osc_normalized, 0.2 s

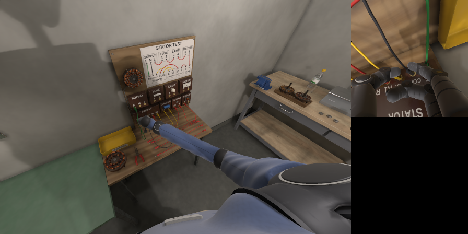R 919 -34 122, 72 3 -70, 20 95 25, 0, tips 0 -33 170, 15 4 176, -15 -25 120. Base. Head -20 45. Camera 132 -31 931, 66 -23 -71, -34 -94 0

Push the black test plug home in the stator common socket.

[0.002, -0.002, -0.002, 0.000, 0.000, 0.000, 0.98, 0.000, 0.000, 0.000, 0.000, 0.034, 0.006, 0.000, 0.000, 0.000, 0.000, 0.000, 0.000, 0.000, 0.000]
